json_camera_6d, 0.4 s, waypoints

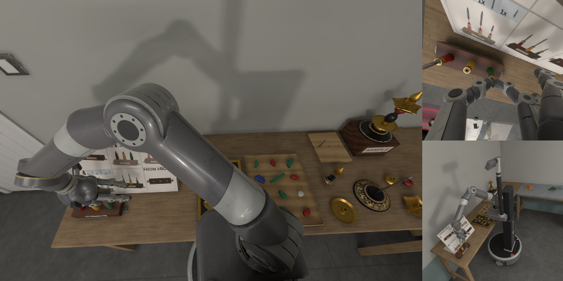R -437 240 701, 7 56 83, 93 -33 14, 1, tips 0 -13 175, 30 94 176, 0 11 177, -30 102 174. Base. Head -6 54. Camera 834, 0 -58 -81
{"arm": {"position": [-0.437, 0.240, 0.701], "rotation": [-0.352, -0.761, 0.546, 0.933, -0.330, 0.141], "gripper": 0.001, "thumb": [0.000, -0.013, 0.175], "index": [0.030, 0.094, 0.176], "middle": [0.000, 0.011, 0.177], "ring": [-0.030, 0.102, 0.174]}, "base": [0.000, 0.000, 0.000], "head": [-0.099, 0.948]}

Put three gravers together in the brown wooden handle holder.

{"arm": {"position": [-0.437, 0.243, 0.706], "rotation": [-0.352, -0.761, 0.546, 0.933, -0.331, 0.141], "gripper": 0.000, "thumb": [0.000, 0.005, 0.166], "index": [0.030, 0.095, 0.176], "middle": [0.000, -0.018, 0.162], "ring": [-0.030, 0.108, 0.170]}, "base": [0.000, 0.000, 0.000], "head": [-0.101, 0.947]}
